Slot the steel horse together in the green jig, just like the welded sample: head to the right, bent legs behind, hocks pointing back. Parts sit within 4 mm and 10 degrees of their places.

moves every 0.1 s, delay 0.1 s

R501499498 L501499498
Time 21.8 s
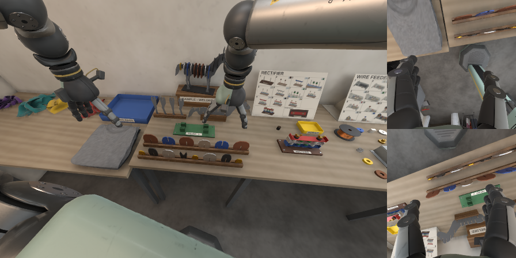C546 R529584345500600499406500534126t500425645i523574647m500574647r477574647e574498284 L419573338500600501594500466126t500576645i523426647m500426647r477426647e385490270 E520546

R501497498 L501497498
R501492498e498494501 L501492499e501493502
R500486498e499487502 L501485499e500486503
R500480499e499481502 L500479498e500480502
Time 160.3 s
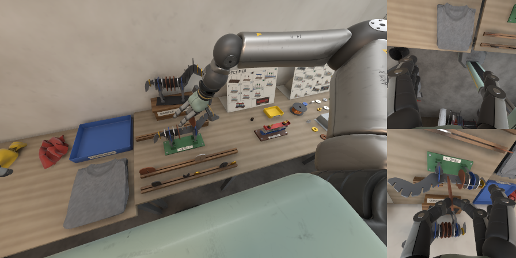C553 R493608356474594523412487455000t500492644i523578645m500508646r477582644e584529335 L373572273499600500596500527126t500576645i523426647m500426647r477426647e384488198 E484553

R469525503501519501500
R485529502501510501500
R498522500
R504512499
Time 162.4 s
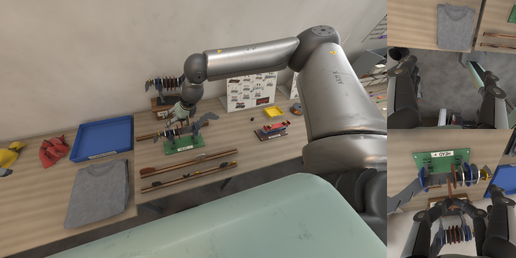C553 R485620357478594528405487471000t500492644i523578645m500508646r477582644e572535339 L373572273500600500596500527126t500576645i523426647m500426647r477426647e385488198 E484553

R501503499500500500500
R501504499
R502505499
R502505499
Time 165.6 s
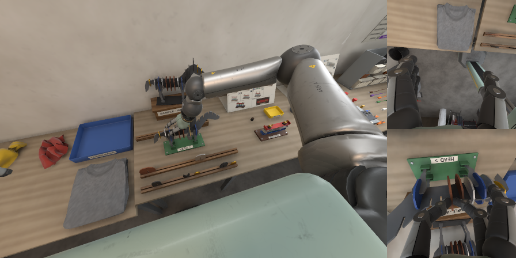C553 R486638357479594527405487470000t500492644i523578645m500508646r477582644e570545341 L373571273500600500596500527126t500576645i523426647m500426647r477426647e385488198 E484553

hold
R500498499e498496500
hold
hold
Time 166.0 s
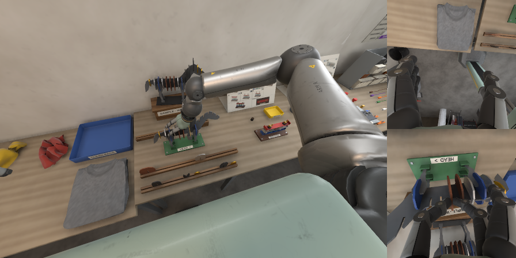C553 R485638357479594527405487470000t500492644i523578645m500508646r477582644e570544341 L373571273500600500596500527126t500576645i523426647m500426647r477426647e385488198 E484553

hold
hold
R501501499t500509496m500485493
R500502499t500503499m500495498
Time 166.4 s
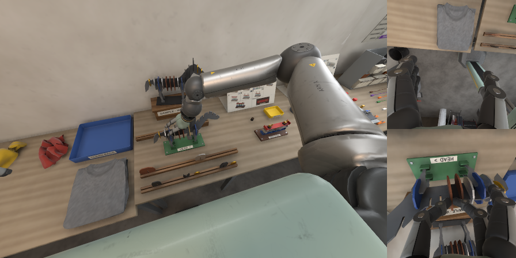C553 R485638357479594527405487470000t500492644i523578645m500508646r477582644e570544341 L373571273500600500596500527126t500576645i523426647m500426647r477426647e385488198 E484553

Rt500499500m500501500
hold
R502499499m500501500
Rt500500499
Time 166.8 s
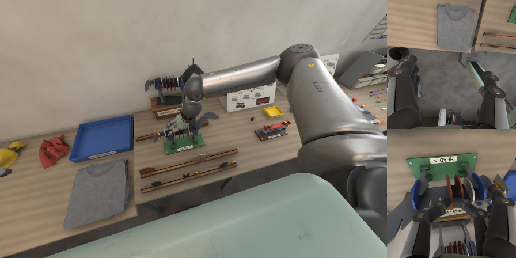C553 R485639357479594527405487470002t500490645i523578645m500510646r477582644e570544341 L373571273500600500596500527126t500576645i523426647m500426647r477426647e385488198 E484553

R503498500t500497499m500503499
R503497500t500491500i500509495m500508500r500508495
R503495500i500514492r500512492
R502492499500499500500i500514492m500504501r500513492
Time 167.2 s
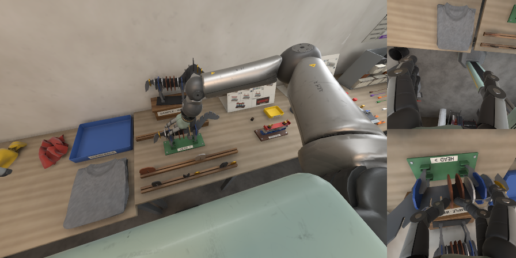C553 R486638358479594527405487470014t500484644i523585642m500516646r477588640e570544341 L373571273500600500596500527126t500576645i523426647m500426647r477426647e385488198 E484553

R498484495500495500500i500513491r500512491
R492479489499489500500i500512491r500509493
R482487480499481500500r500506495
R474501472499474499500r500504497
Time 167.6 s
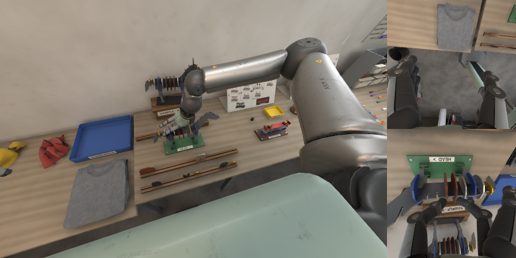C553 R481632353475594523411487455018t500481645i523600631m500517647r477601631e570541341 L373571273500600500596500527126t500576645i523426647m500426647r477426647e385488198 E484553

R470511469499470498500i500502498e476505504
R470516470499469498500e473505503
R470518470498469499500i500501499
R471518470498470499500
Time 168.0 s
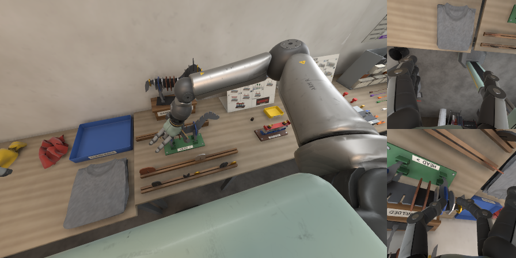C553 R470637341470595510436488425018t500481645i523602630m500517647r477602630e562541342 L373571273500600500596500527126t500576645i523426647m500426647r477426647e385487198 E484553

R471518471499470499500r500501499
R472521470500469498500
R472519471500469498500
R471519470500469498500e455505494
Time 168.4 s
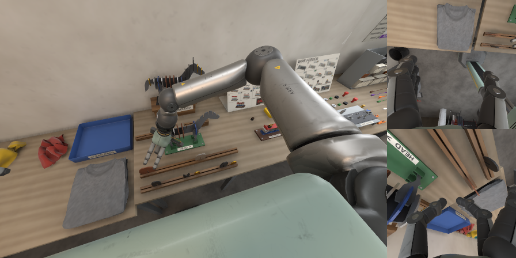C553 R455646327472596494481488403018t500481645i523602629m500517647r477601630e543547342 L373570273500600500596500527126t500576645i523426647m500426647r477426647e385488198 E484553

R471520470500470498500
R472520472500471499500
R477518476500476499500
R484512483501483499500
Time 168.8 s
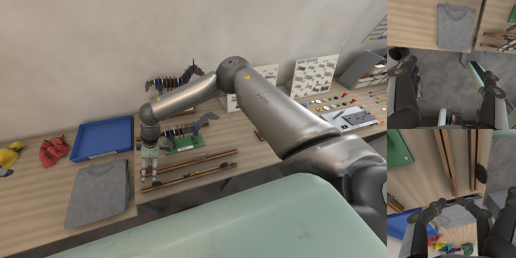C553 R445655316479596484519487403018t500481645i523602629m500517647r477601630e529551338 L373572273500600500596500527126t500576645i523426647m500426647r477426647e385488198 E484553

R493507490501491500500
hold
Rr500502498
hold
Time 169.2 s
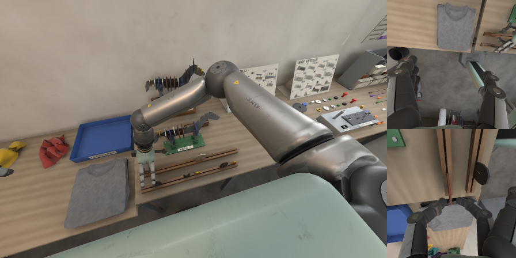C553 R441658313481597482530488405018t500481645i523602629m500517647r477601630e521552335 L373572274500600500596500527126t500576645i523426647m500426647r477426647e385488198 E484553

hold
hold
R502504499t500503500m500496500r500502498
R503509499499500500500t500504500m500495500
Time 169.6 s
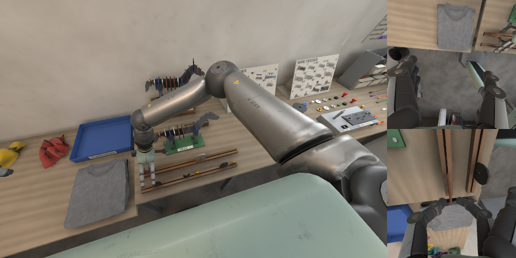C553 R442659313481597482529488405017t500482645i523602629m500516647r477601631e521553335 L373572273500600500596500527126t500576645i523426647m500426647r477426647e385488198 E484553

R503510499t500504500m500494500
R502508500499500500500t500504500m500494500r500502498
R502504500t500504500m500494500
Rt500504500m500494499
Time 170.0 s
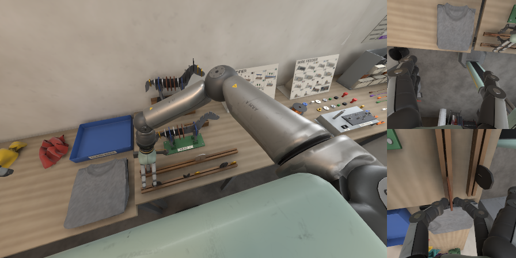C553 R442662313481596481530487405005t500486645i523602629m500509647r477600631e521555335 L373572273500600500596500527126t500576645i523426647m500426647r477426647e385488198 E484553

Rt500504500m500495499
Rt500504500m500496500
R501499499t500504498i500499501m500492496r500502498
Rt500509496i500495504m500484492r500499501
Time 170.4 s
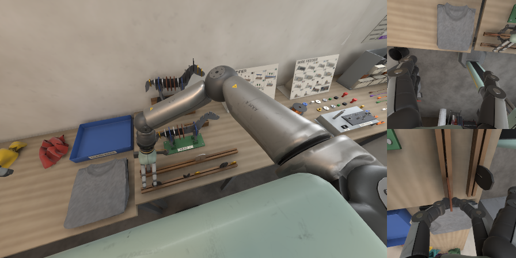C553 R442662313481596481530487405000t500489645i523602629m500507647r477600632e521555335 L373572273500600500596500527126t500576645i523426647m500426647r477426647e385488198 E484553

Rt500513493i500494505m500478487r500495504
Ri500494505m500479488r500493505
Rt500514493i500494505m500479488r500493505
R501496499i500493505r500493505
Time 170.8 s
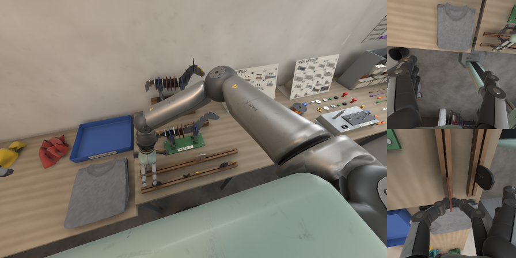C553 R442663313481596481530487405000t500489644i523595635m500505646r477593637e521555335 L373572273500600500596500527126t500576645i523426647m500426647r477426647e385488198 E484553

R501494499i500493504r500493504
R501490499i500493504r500493504
R502485500500501500500i500493504r500495503
R506473504500508500500i500493504r500494503
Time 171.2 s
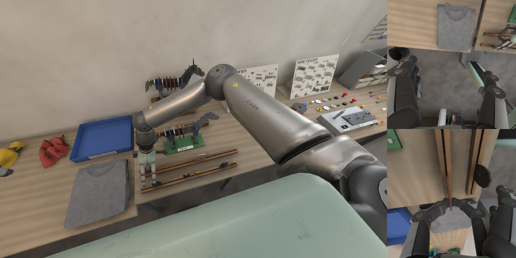C553 R442660313481596481529487405000t500489644i523588640m500505646r477586641e521554335 L373572273500600500596500527126t500576645i523426647m500426647r477426647e385488198 E484553

R512463509500516501500i500493504e523479509 Le500500503
R521458516500522502500i500493503
R528457522500526502500r500497501
R532459526499529502500
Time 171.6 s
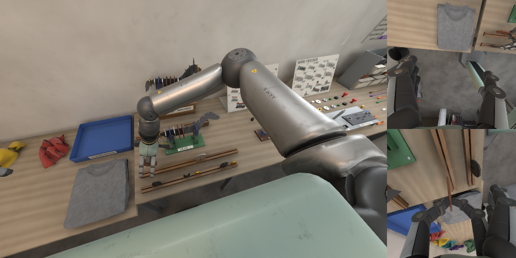C553 R448644318476596487504487401000t500490644i523579644m500505646r477581644e531546339 L373572273500600500596500527126t500576645i523426647m500426647r477426647e386488198 E484553

R532461526499529501500
R532463527500529501500
R532463529500529501500e539479499
R534463529500529501500
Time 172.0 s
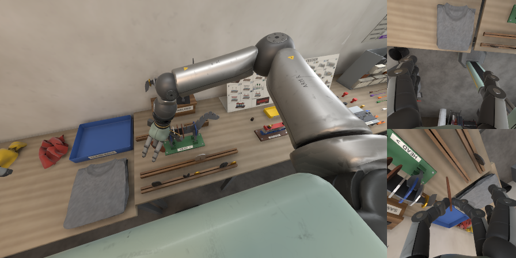C553 R463626332470595500457486411000t500490644i523578645m500505646r477578645e555536341 L373572273500600500596500527126t500576645i523426647m500426647r477426647e385488198 E484553

R534463528501529501500
R535464529501529501500
R535467529501529501500
R536474531501529501500
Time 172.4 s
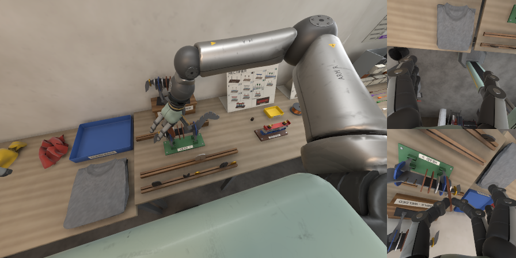C553 R477611346472595514423486437000t500490644i523578645m500505646r477578645e570529339 L373571273500600500596500527126t500576645i523426647m500426647r477426647e385488198 E484553

R536484532501528501500e523492493
R531507527501524500500e515502497
R522526519501518500500e507514502
R513531510500510500500e501519504
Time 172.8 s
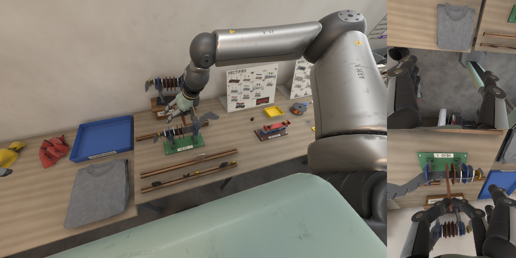C553 R490613358478595524406486468000t500490644i523578645m500505646r477578645e577530337 L373572273500600500596500527126t500576645i523426647m500426647r477426647e385488198 E484553

R505523503e499514503
R502512499501500500500e499505501
Re499500500
hold
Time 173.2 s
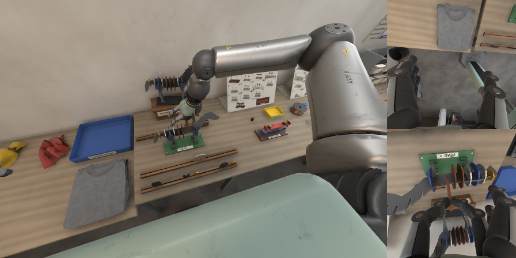C553 R491619359479595525405486471000t500490644i523578645m500505646r477578645e578533337 L373572273500600500596500527126t500576645i523426647m500426647r477426647e385488198 E484553

hold
hold
R500500500
R499501499499499499500
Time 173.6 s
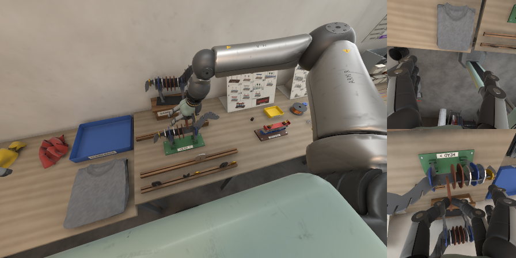C553 R491619359479594525405486471000t500490644i523578645m500505646r477578645e577533338 L373571273500600500596500527126t500576645i523426647m500426647r477426647e385488198 E484553

hold
R500500499499500499500
R501502499
R501504499
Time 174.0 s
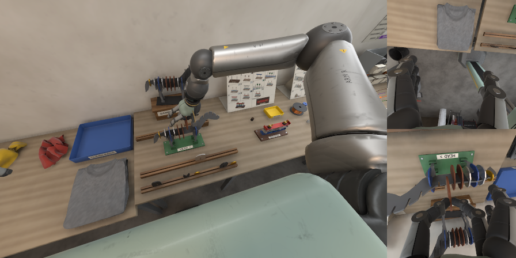C553 R490620359480595523405487470000t500490644i523578645m500505646r477578645e576533338 L373571273500600500596500527126t500576645i523426647m500426647r477426647e385488198 E484553

R502505499
R502505499
R502504499
R501504499
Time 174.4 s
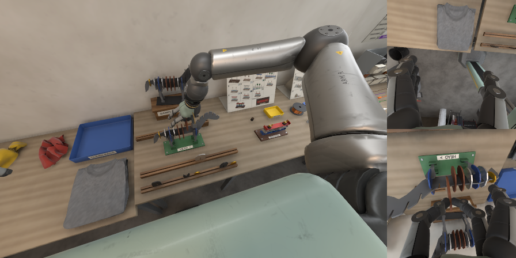C553 R490623359480595523405487470000t500490644i523578645m500505646r477578645e576535339 L373571273500600500596500527126t500576645i523426647m500426647r477426647e385488198 E484553

R501504499
R501505499
R501504499
R501504499
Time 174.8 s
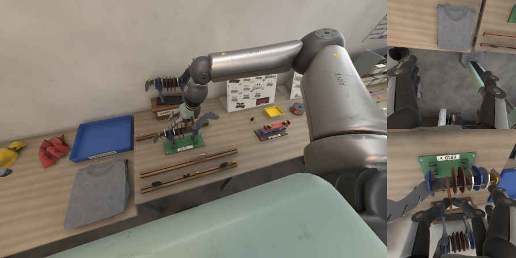C553 R490625359480595523405487470000t500490644i523578645m500505646r477578645e576536339 L373571273500600500596500527126t500576645i523426647m500426647r477426647e385488198 E484553

R501505499
R501505499
R501504499
R501504499
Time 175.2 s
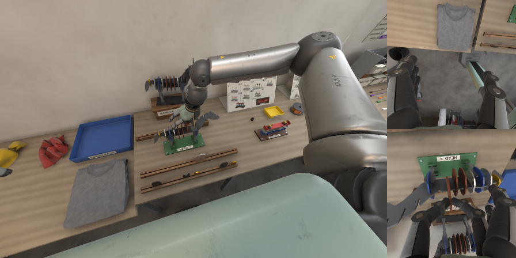C553 R490628359480595523405487470000t500490644i523578645m500505646r477578645e575538339 L373571273500600500596500527126t500576645i523426647m500426647r477426647e385488198 E484553

R502504499
R502504499
R502505499
R501505499
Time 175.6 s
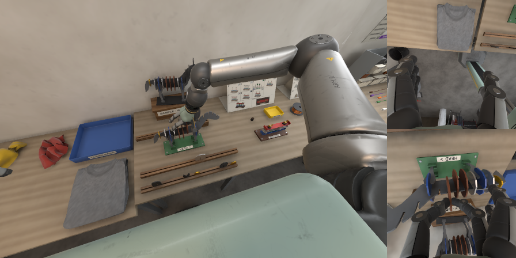C553 R490630359480595523405487470000t500490644i523578645m500505646r477578645e575539339 L373571273500600500596500527126t500576645i523426647m500426647r477426647e385488198 E484553

R501505499
R501504499
R501504498
R501504498
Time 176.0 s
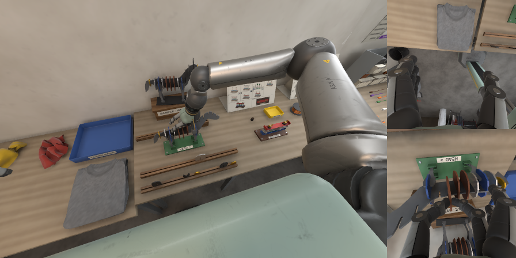C553 R490633359480595523405487470000t500490644i523578645m500505646r477578645e575541340 L373571273500600500596500527126t500576645i523426647m500426647r477426647e385488198 E484553

R502505499
R502505499
R501504499
R501504499
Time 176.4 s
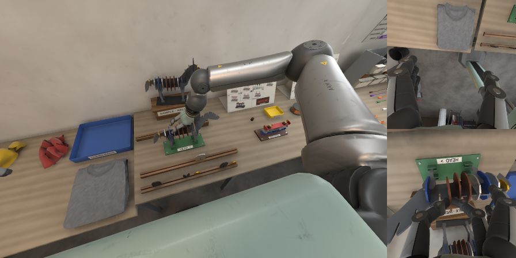C553 R490635359480595523405487470000t500490644i523578645m500505646r477578645e575542340 L373571273500600500596500527126t500576645i523426647m500426647r477426647e385488198 E484553

R501504499
R501504499
R501504499
R501503499
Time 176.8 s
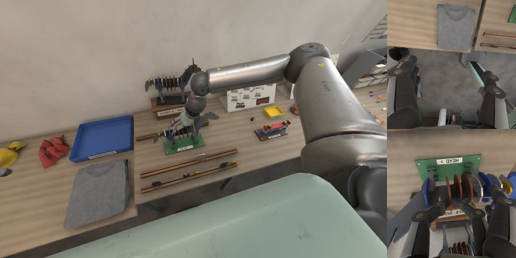C553 R490638359480595523405487470000t500490644i523578645m500505646r477578645e574544340 L373571273500600500596500527126t500576645i523426647m500426647r477426647e385488198 E484553

hold
hold
hold
R501501499t500508496m500487494r500499500
R501502499t500501499m500498499r500499500
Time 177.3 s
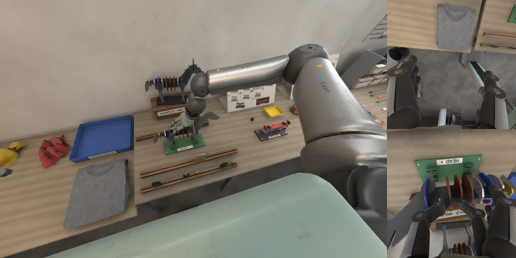C553 R490638359480595523405487470000t500489644i523578645m500505646r477578645e574544340 L373571273500600500596500527126t500576645i523426647m500426647r477426647e385488198 E484553

Rt500499500m500501500r500501500
Rr500501500
Rt500499500
R502498499m500501500
Rt500496500i500503499m500505500r500503499
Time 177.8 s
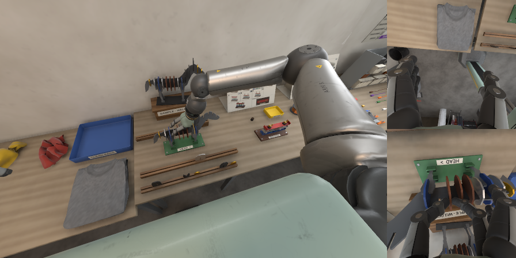C553 R490639359480595523405487470003t500487645i523578645m500507647r477579645e574545340 L373571273500600500596500527126t500576645i523426647m500426647r477426647e385488198 E484553

R503497500t500492500i500513493m500511499r500512493
R503495500t500493500i500517491m500508500r500515491
R504493499500499500500t500496500i500514492r500515490
R506491494500495500500t500500501i500511492r500513491
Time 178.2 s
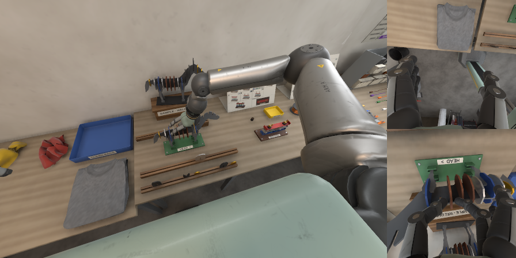C553 R491637359480595523405487470017t500481645i523591638m500516646r477591638e576544340 L373571273500600500596500527126t500576645i523426647m500426647r477426647e385488198 E484553

R509490490500489500500t500501500i500508493e513492496
R513497486500481500500i500507494r500505496e520497494
R516507483500474500500r500502498e526503492
R518515481500470500500e527507491
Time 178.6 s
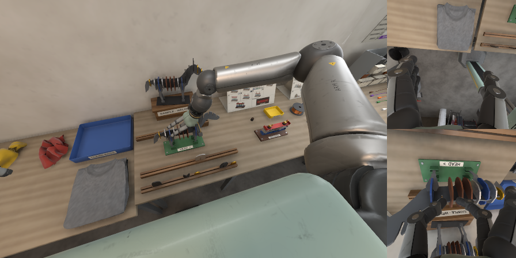C553 R495636354475595519414487450017t500481645i523601630m500516647r477601630e584543337 L373572273500600500596500527126t500576645i523426647m500426647r477426647e385488198 E484553

R516516482501470500500
R516517482500469500500
R515516483500469500500
R515516483500470500500
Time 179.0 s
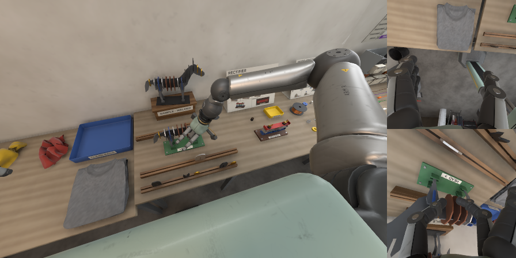C553 R501643347469595506445488418017t500482645i523602629m500516647r477602629e593546334 L373571273500600500596500527126t500576645i523426647m500426647r477426647e385488198 E484553

R515517482500470500500
R514517483501469500500e506503499
R514517484501469500500e502501501
R513518484500470500500e497502503
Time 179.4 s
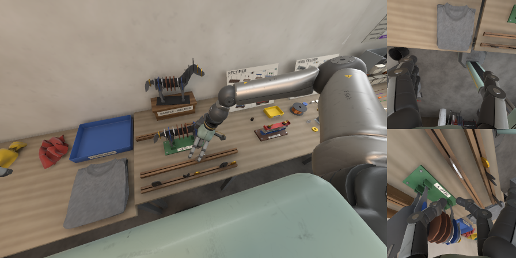C553 R507651339469595493487488402017t500482645i523602629m500516647r477602629e595548333 L373572273500600500596500527126t500576645i523426647m500426647r477426647e384488198 E484553

R513519485500471500500
R510519489500477500500
R507519491500483500500
R504512495500491500500
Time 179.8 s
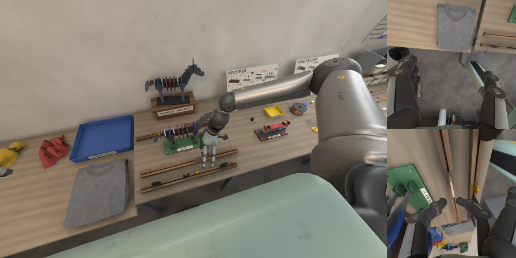C553 R512659334474595482525488404017t500482645i523602629m500516647r477602629e593551334 L373572273500600500596500527126t500576645i523426647m500426647r477426647e385488198 E484553

hold
hold
hold
R501504499500500500500t500503500m500497500
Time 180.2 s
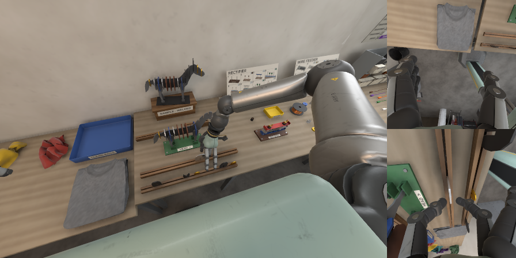C553 R512661333475595480530488405017t500482645i523602629m500516647r477602629e592551334 L373572273500600500596500527126t500576645i523426647m500426647r477426647e385488198 E484553

R502509500500499500500t500504500m500495500
R502511500t500504500m500495500
R501508499499500501500t500504500m500495500
R501504499t500504500m500495500
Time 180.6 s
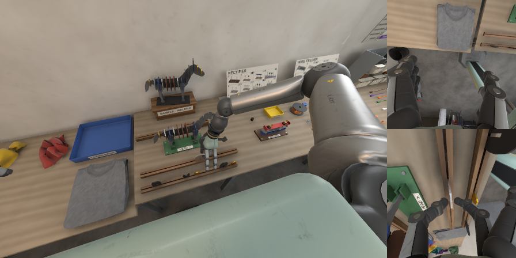C553 R513665333475595480531488406009t500485645i523602629m500512647r477602629e591553334 L373572273500600500596500527126t500576645i523426647m500426647r477426647e385488198 E484553

R501501499500500500500t500504500m500495500
Rt500504500m500495500
Rt500504500m500495500
Rt500502499m500495498
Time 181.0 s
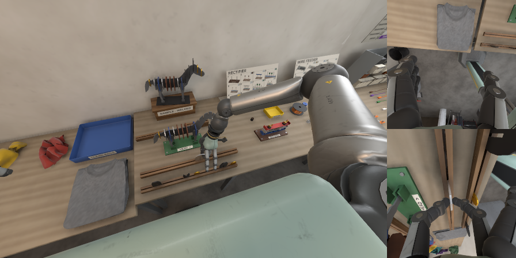C553 R513665333475594479531487406001t500489645i523602629m500508647r477602629e591554334 L373572273500600500596500527126t500576645i523426647m500426647r477426647e385488198 E484553

Rt500507497i500496503m500487493r500496504
Rt500512494i500494505m500479488r500494505
Rt500514493i500494505m500479488r500494505
Rt500515493i500494505m500479488r500494505
